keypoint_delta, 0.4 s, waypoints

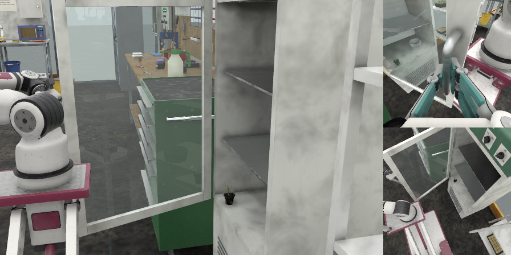R -455 371 1368, 73 44 -52, -57 -1 -82, 11. Camera 814, 0 29 96, 100 1 0

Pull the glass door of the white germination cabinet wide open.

R468502553508498519525498533
